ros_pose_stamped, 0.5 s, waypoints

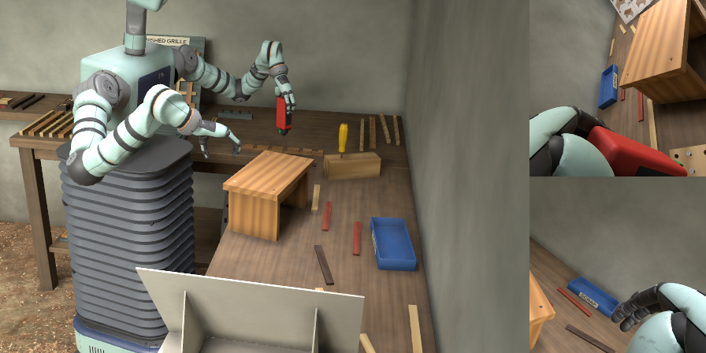R 514 -350 333, 1 37 -93, 91 39 16, 53, tips 13 7 105, 18 72 106, 4 72 105. L 439 291 248, 7 7 -99, -77 64 -1, 36, tips 21 -14 105, 16 -64 106, 2 -61 105. Base. Camera 1138 -1584 893, -35 84 -41, 92 39 2
right_pose: {position: {x: 0.5142, y: -0.3500, z: 0.3331}, orientation: {x: -0.530, y: -0.827, z: -0.159, w: 0.098}}
right_gripper: {position: 0.0527}
right_thumb: {thumb_x: 0.0127, thumb_y: 0.0068, thumb_z: 0.1047}
right_index: {index_x: 0.0178, index_y: 0.0721, index_z: 0.1058}
right_middle: {middle_x: 0.0036, middle_y: 0.0721, middle_z: 0.1052}
left_pose: {position: {x: 0.4394, y: 0.2907, z: 0.2484}, orientation: {x: -0.423, y: 0.905, z: 0.018, w: 0.047}}
left_gripper: {position: 0.0359}
left_thumb: {thumb_x: 0.0215, thumb_y: -0.0144, thumb_z: 0.1045}
left_index: {index_x: 0.0160, index_y: -0.0643, index_z: 0.1056}
left_middle: {middle_x: 0.0024, middle_y: -0.0615, middle_z: 0.1046}
base: {forward: 0.0000, left: 0.0000, turn_left: 0.000}

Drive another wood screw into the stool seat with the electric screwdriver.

right_pose: {position: {x: 0.5145, y: -0.3507, z: 0.3329}, orientation: {x: -0.531, y: -0.827, z: -0.159, w: 0.098}}
right_gripper: {position: 0.0530}
right_thumb: {thumb_x: 0.0124, thumb_y: 0.0065, thumb_z: 0.1045}
right_middle: {middle_x: 0.0039, middle_y: 0.0728, middle_z: 0.1054}
left_pose: {position: {x: 0.4393, y: 0.2904, z: 0.2385}, orientation: {x: -0.423, y: 0.904, z: 0.022, w: 0.047}}
left_gripper: {position: 0.0206}
left_thumb: {thumb_x: 0.0204, thumb_y: -0.0271, thumb_z: 0.1024}
left_index: {index_x: 0.0163, index_y: -0.0545, index_z: 0.1038}
left_middle: {middle_x: 0.0026, middle_y: -0.0578, middle_z: 0.1035}
